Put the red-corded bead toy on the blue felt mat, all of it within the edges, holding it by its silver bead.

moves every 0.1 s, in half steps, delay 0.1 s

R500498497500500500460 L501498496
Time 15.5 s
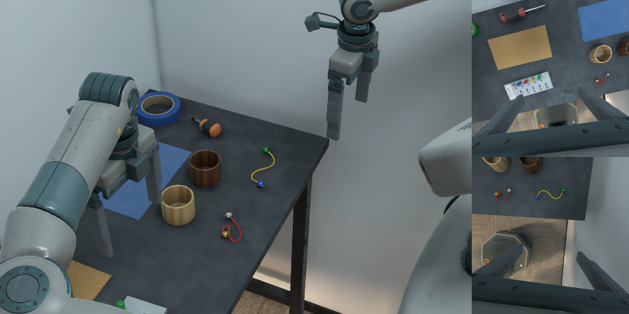C542 R552727534500600500550500586128e634636526 L452722457500600500550500586128e439667373

R482498491500504500460
R452496480500510500460
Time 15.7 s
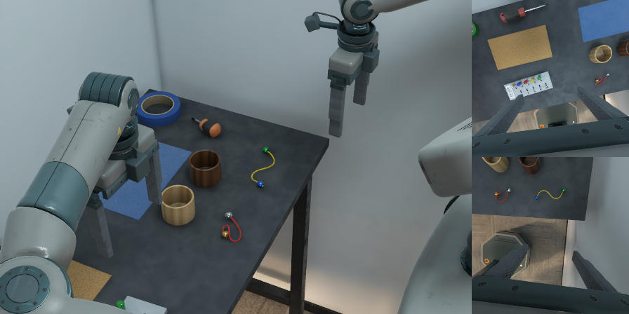C542 R552727534500600500551500586092e634636526 L452722456500600500550500586128e439667373

R416496468500518500460
R385496459500524500469
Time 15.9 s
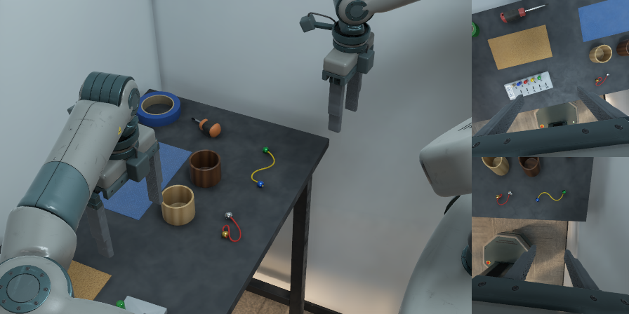C542 R548727533500600500553500585053e630634526 L452722456500600500550500586128e439667373

R366498451500528500500
R356498447502528501500
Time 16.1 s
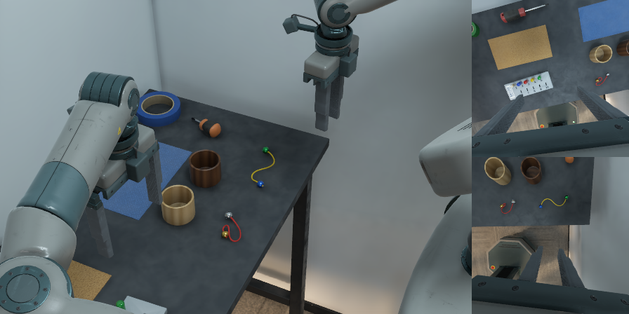C542 R539727530501600500559499581036e621629526 L452722456500600500550500586128e439667373

R353498445500528503500e337470488 L501498498
R353498445500530503500e350502500
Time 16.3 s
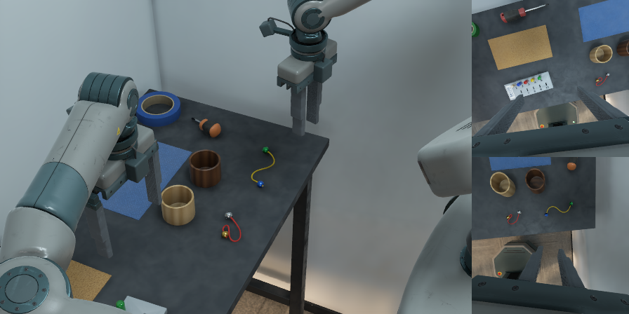C542 R527727526501600501565499576036e607624525 L452722456500600500550500586128e439667373

R353498445499530504500e362532512
R352498446499530504500e368550517
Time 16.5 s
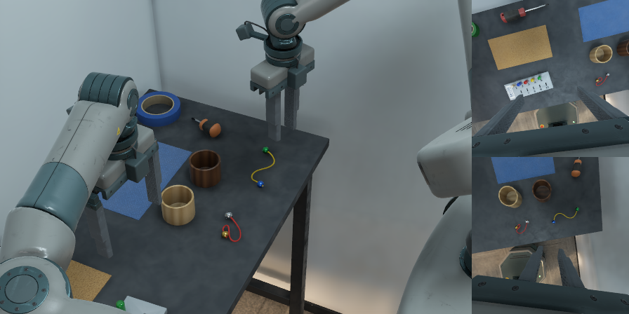C542 R516727522501600501571499571036e595622525 L452722456500600500550500586128e439667373

R364498450499528504500e377552511
R382496457499524502500e392548505
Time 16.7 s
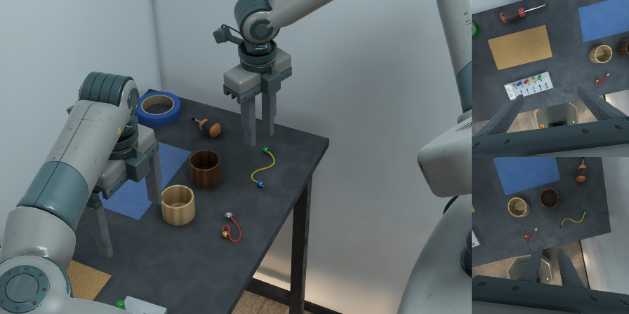C542 R504727519501600500576499565036e584625526 L452722457500600500550500586128e439667374

R415496467499518502500e422540503
Re454528504
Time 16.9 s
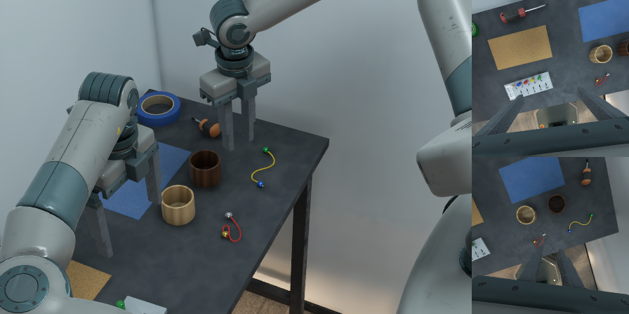C542 R495727515501600500580499560036e575629526 L452722457500600500550500586128e439667374

hold
R494496495500502503500
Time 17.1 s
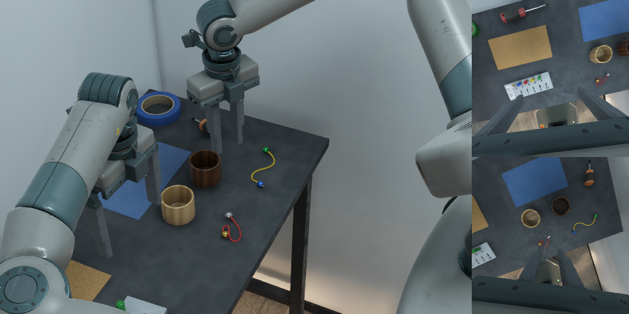C542 R491727514501600500582499557036e571631526 L452722456500600500550500586128e439667374

hold
hold
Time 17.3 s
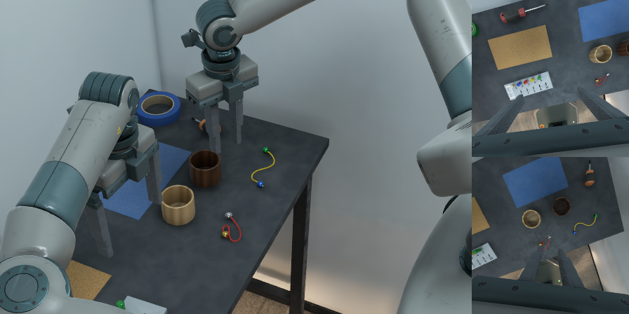C542 R490727514500600500582500557036e570632527 L452722457500600500550500586128e439667374

hold
R501502496 L500502497
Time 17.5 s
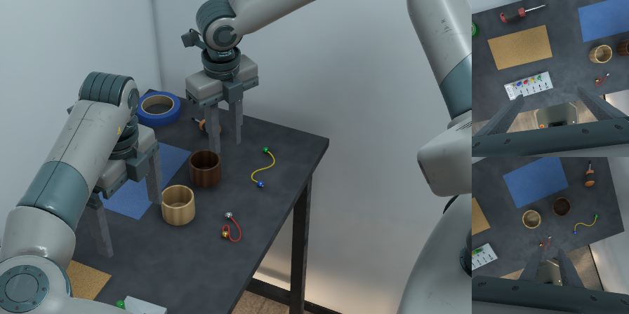C542 R490727514500600500582500557036e570632527 L452722457500600500550500586128e439667373

R502512497e493518499 L502512497e500518503
R502528497e493536499 L502528497e500534503
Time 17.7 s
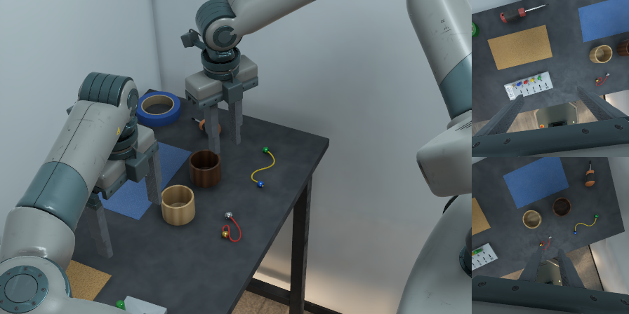C542 R490727514500600500582500557036e570632527 L452722457500600500550500586128e439667373

R501546498e493552499 L502546497e500552503
R500560497e492562501 L500560497e500562503
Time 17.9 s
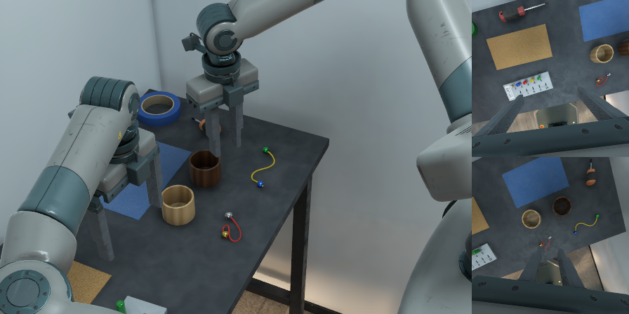C542 R490730514500600500582500557036e570634527 L452725456500600500550500586128e439669373

R500564497e492564501 L500564497e499566502
R502564497e492564501 L500564497e499566502
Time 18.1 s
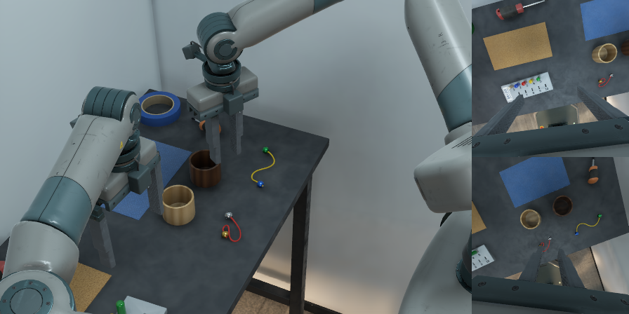C542 R490735514500600500582500557036e570638527 L452730457500600500550500586128e439673373

R502558497e493562499 L501560498e500562503
R502556497e493562499 L502556497e500560503
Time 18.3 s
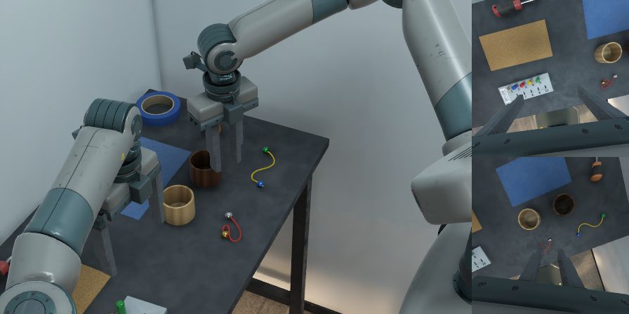C542 R490740514500600500582500557036e570643527 L452735457500600500550500586128e439678373

R501556498e493562499 L502556497e500560503
R501554498e493560499 L502554497e500560503
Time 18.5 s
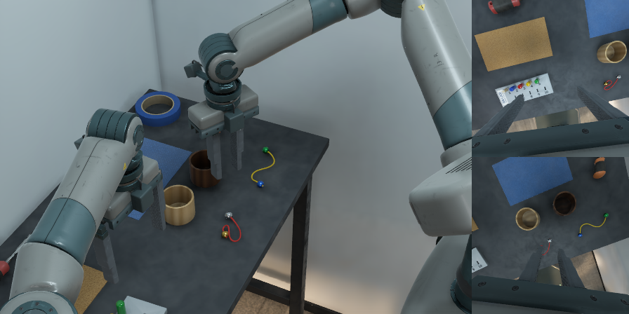C542 R490745514500600500582500557036e570647527 L452740457500600500550500586128e439683373

R500552497e493560499 L500554497e500560503
R500552497e493560499 L500554497e500558503
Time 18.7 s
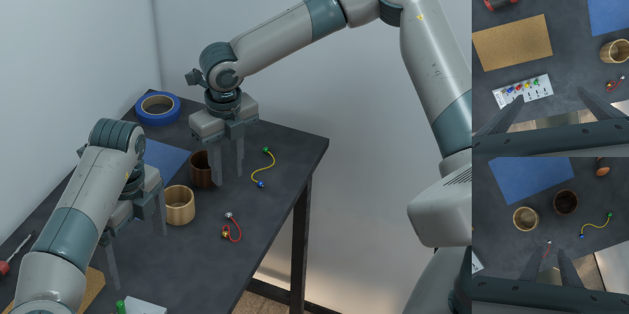C542 R490749514500600500582500557036e570652527 L452744456500600500550500586128e439687373

R500552497e493560499 L500554497e500558503
R501548498e496558499 L501546498e500554503
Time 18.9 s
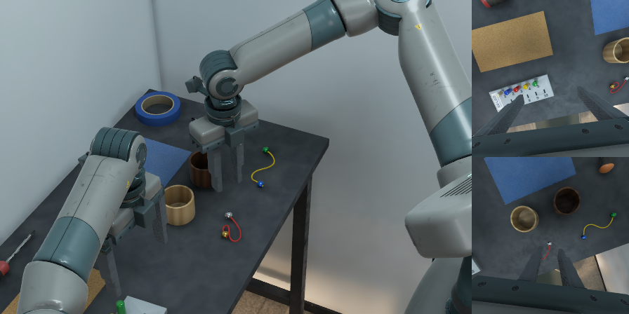C542 R490752514500600500582500557036e570656527 L452748456500600500550500586128e439692373

R501534498e497548498 L501534498e502546504
hold
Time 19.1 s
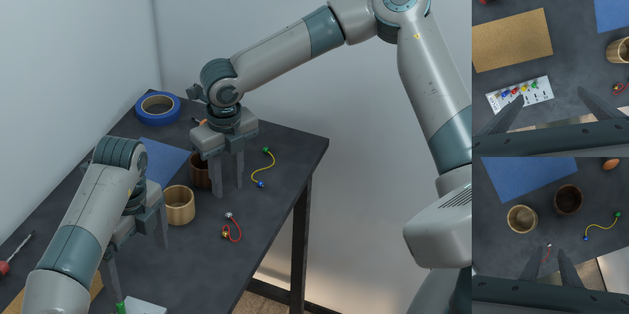C542 R490758514500600500582500557036e570661527 L452753457500600500550500586128e439696373

hold
R501500496
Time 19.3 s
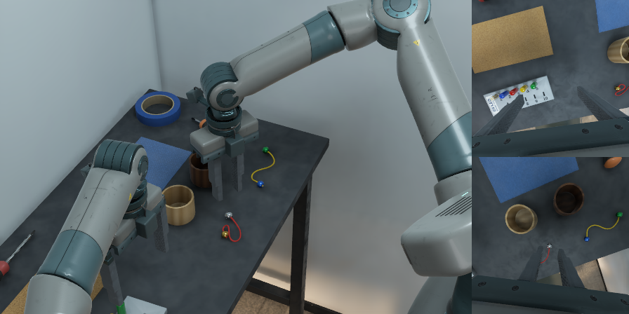C542 R490759514500600500582500557036e570664527 L452754457500600500550500586128e439699374

hold
hold
hold
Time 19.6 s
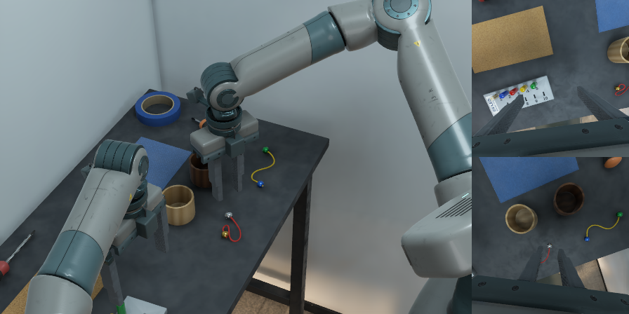C542 R490759514500600500582500557036e570664527 L452754457500600500550500586128e439699374

hold
R501540498
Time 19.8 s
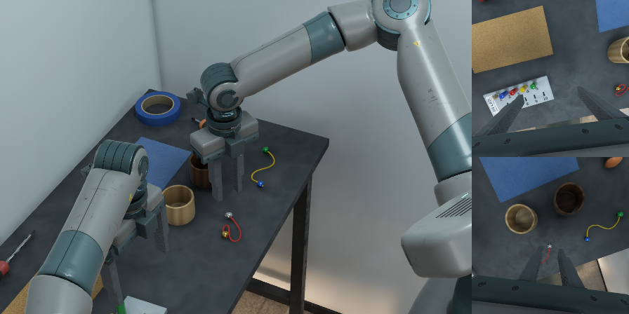C542 R490759514500600500582500557036e570664527 L452754457500600500550500586128e439699374

R500576497
R501594498
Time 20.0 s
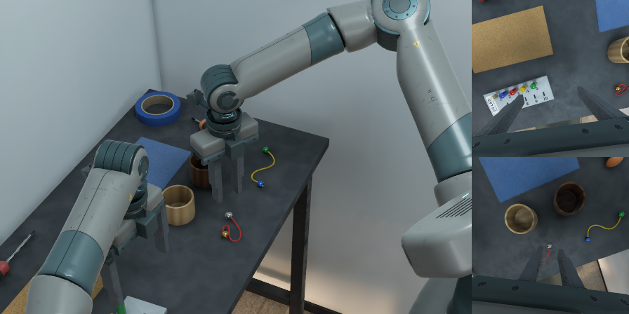C542 R490762514500600500582500557036e570665527 L452754457500600500550500586128e439699374

R500582497
R501558498
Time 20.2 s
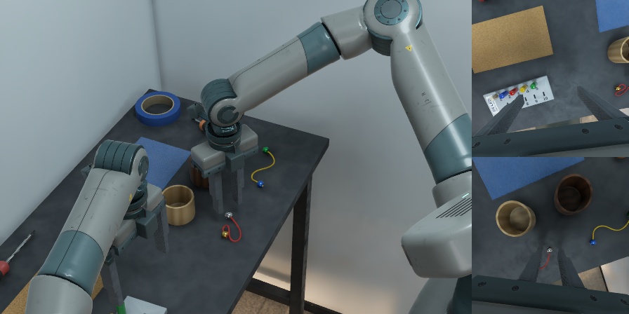C542 R490770514500600500582500557036e568668528 L452754457500600500550500586128e439699374

R502538497
R501520498
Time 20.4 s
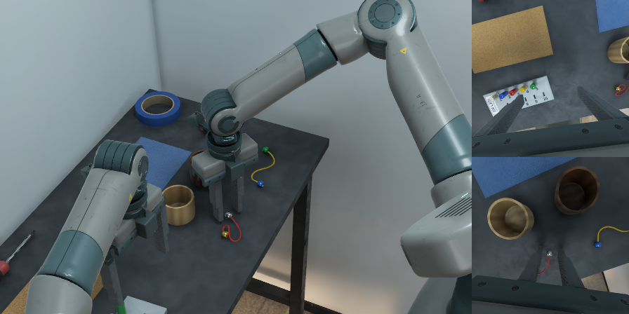C542 R490775514500600500582500557036e566670528 L452754457500600500550500586128e439699374

R501510498
hold
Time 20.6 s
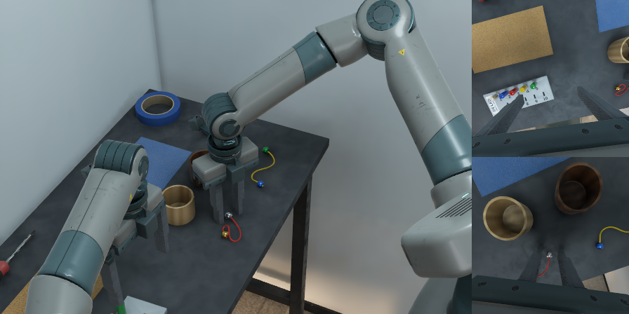C542 R490776514500600500582500557036e566671529 L452754457500600500550500586128e439699374

R500500497500500500464
hold
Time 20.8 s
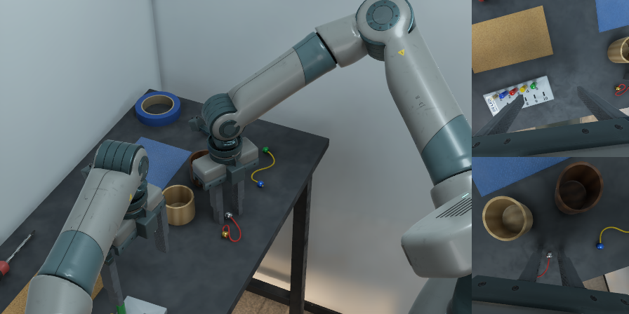C542 R490776514500600500582500557036e565671529 L452754457500600500550500586128e439699374

hold
hold
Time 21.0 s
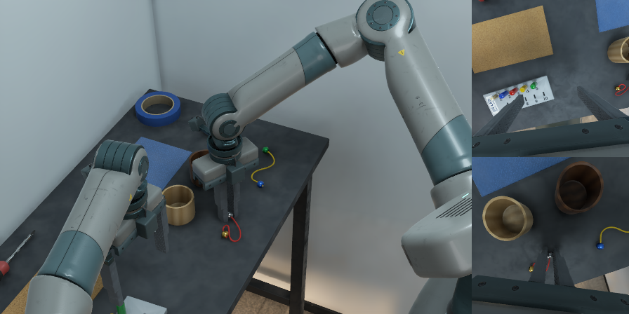C542 R490776514500600500582500557014e565671529 L452754457500600500550500586128e439699374

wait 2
R501490493
R499476489
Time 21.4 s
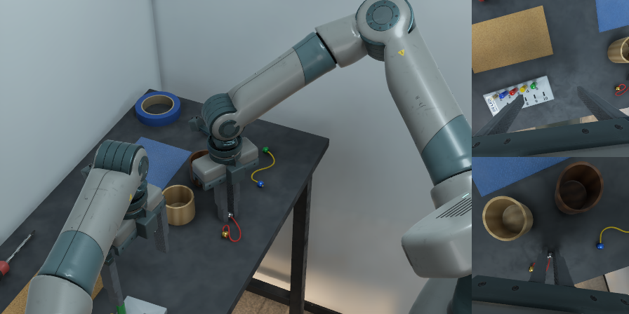C542 R490776514500600500582500557014e565671529 L452754457500600500550500586128e439699374

R496456479
R494436472
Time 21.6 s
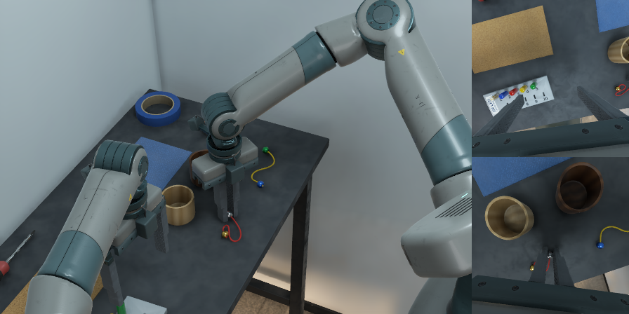C542 R490775513500600500582500557014e565670528 L452754457500600499550500586128e439699374

R493416464503496502500e506464482
R491398460505492506500
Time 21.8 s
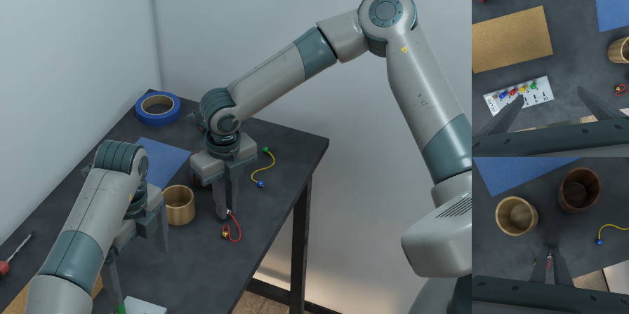C542 R489770511500600500582500557014e566668527 L452754457500600500550500586128e439699374

R489378456509484512500e529460485
R489362459511478516500e539464489
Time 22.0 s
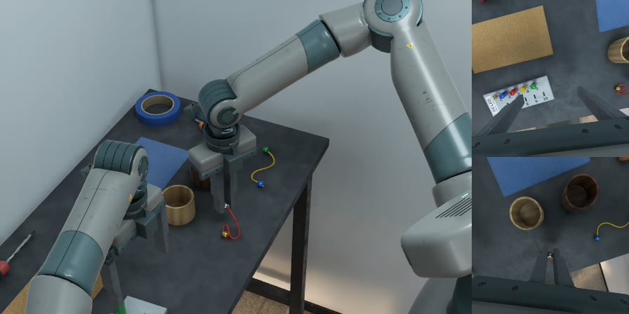C542 R488762508498600502581501559014e567665526 L452754457500600500550500586128e439699374

R490354464512474520500e546462490
R489354471514474521500e547458486
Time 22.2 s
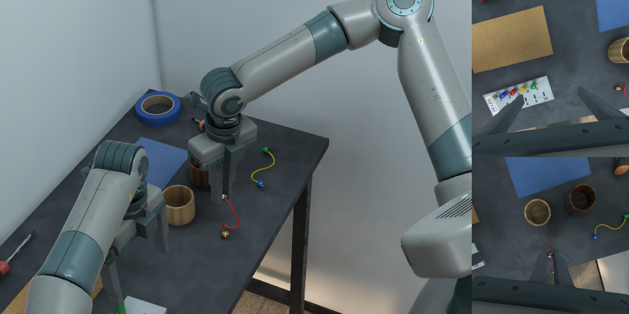C542 R487751505493600504577503564014e570661525 L452754457500600500550500586128e439699374

R481364482514474521500
R471376492514472521500
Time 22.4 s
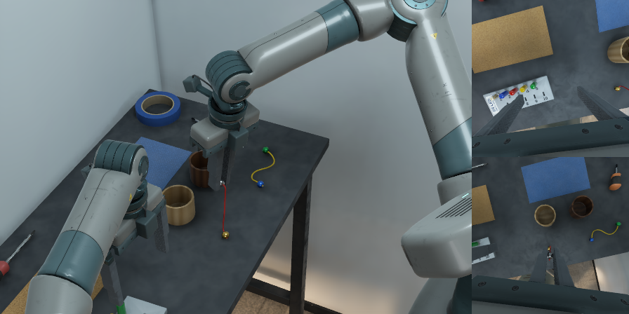C542 R486740503487599507572505570014e574658524 L452754457500600500550500586128e439699374

R454394507514472521500
R438412518514472521500
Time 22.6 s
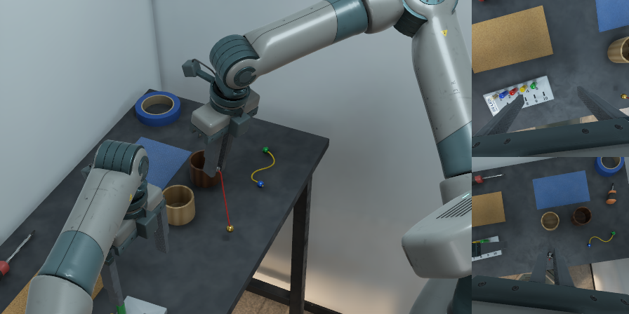C542 R484730503480598510566506575014e577655522 L452754457500600500550500586128e439699374

R420432529514474524500
R402450535514474524500e466512501
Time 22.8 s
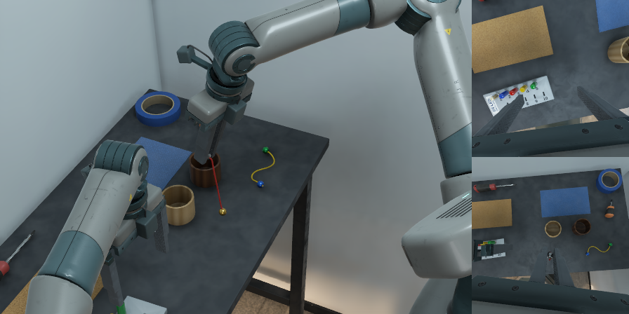C542 R479723504474596511560506580014e578653521 L452754457500600500550500586128e439699374

R386470543514474524500
R372484548514472524500
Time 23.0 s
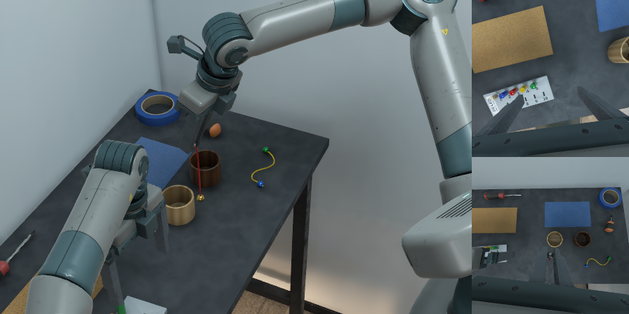C542 R471720507468594513553507584014e576653521 L452754457500600500550500586128e439699374

R367492551514472524500
R364496551516472525500
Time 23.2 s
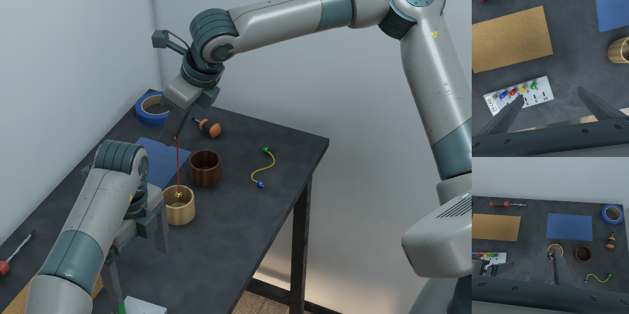C542 R461719511461591513546507588014e572655521 L452754457500600500550500586128e439699374

R371504549516474525500
R382514545516474525500e437554509
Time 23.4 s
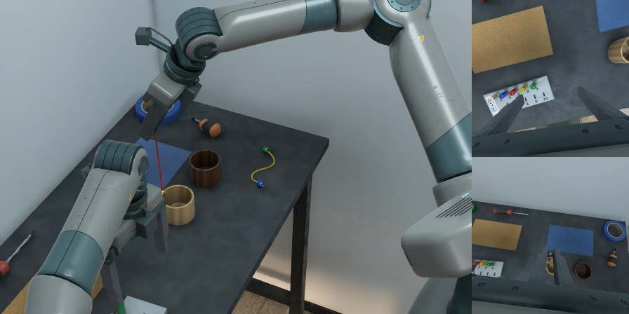C542 R450718516455588514539506592014e566657521 L452754457500600500550500586128e439699374

R397524539516474525500
R414530532514474524500
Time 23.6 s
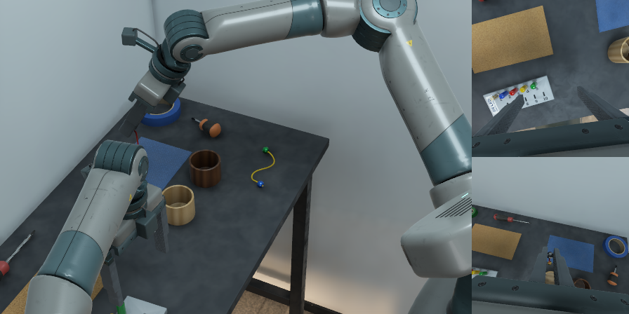C542 R441720519448585514532504595014e561661521 L452754457500600500550500586128e439699374

R433532524514476521500
R452534516511480516500
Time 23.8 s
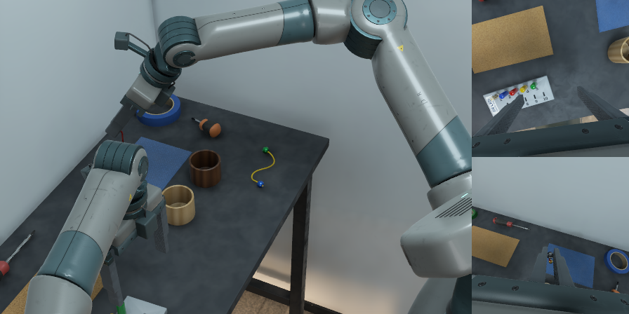C542 R434722522442581513525502597014e558665523 L452754457500600500550500586128e439699374

R470532510507488511500
R485530503
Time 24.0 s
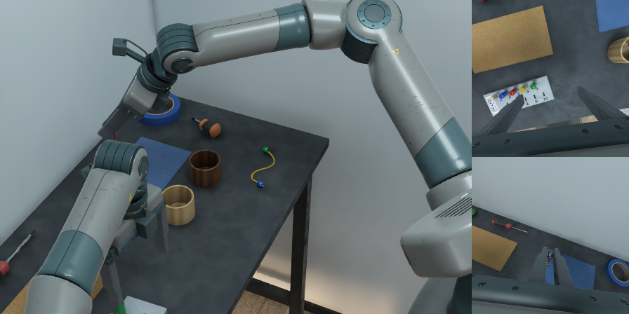C542 R430725524439578512519500598014e557668524 L452754457500600500550500586128e439699374

R494520501
hold
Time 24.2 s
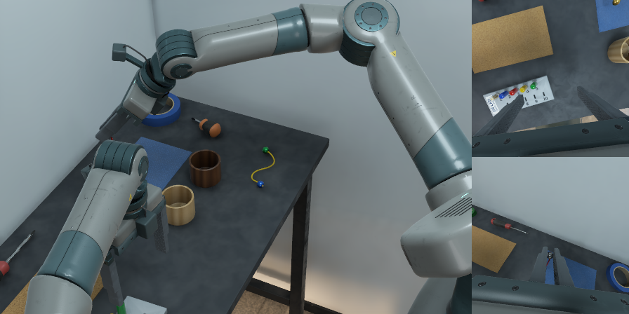C542 R429728524437577512518500598014e556670525 L452754457500600500550500586128e439699374

hold
hold
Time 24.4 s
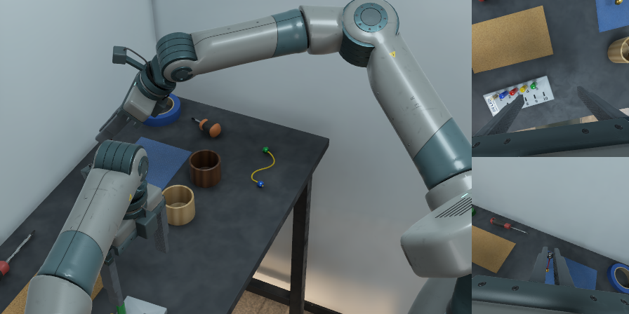C542 R429729524437577512518500598014e556671525 L452754457500600500550500586128e439699374

hold
hold
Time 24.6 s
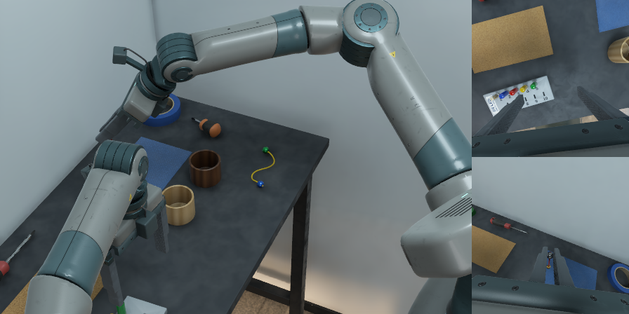C542 R429729524437577512518500598014e556671525 L452754457500600500550500586128e439699374

hold
R501496496
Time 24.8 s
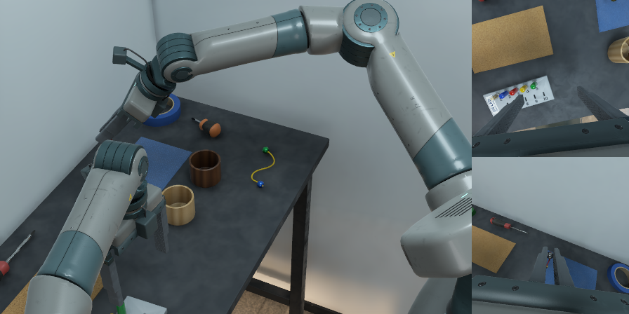C542 R429729524437577512518500598014e556671525 L452754457500600500550500586128e439699374

hold
hold
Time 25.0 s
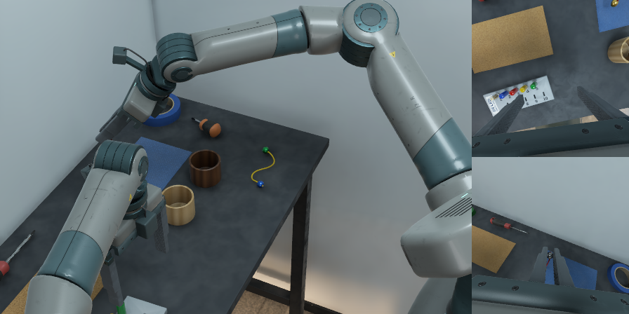C542 R429729524437577512518500598014e556671525 L452754457500600500550500586128e439699374

hold
R502496497
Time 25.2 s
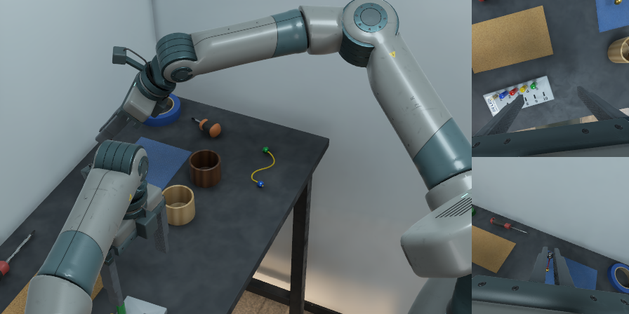C542 R429729524437577512518500598014e556671525 L452754457500600500550500586128e439699374

hold
hold
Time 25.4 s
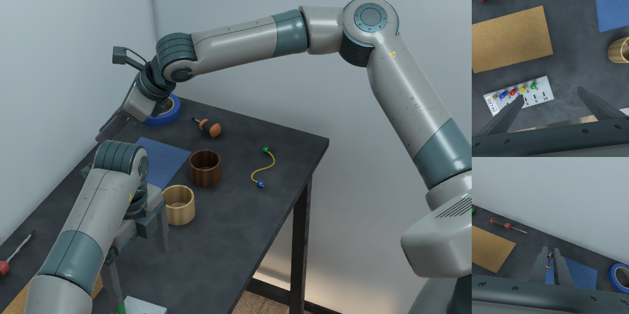C542 R429729524437577512518500598014e556671525 L452754457500600500550500586128e439699374

hold
hold
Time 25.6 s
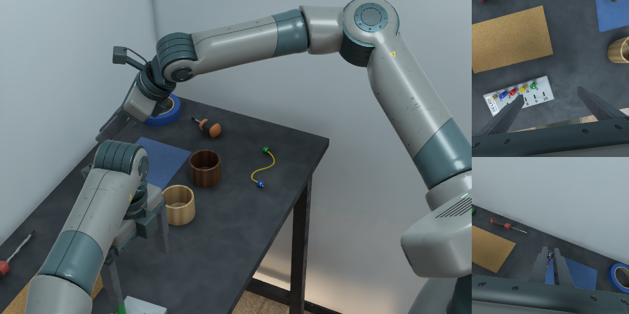C542 R429729524437577512518500598014e556671525 L452754457500600500550500586128e439699374

hold
hold
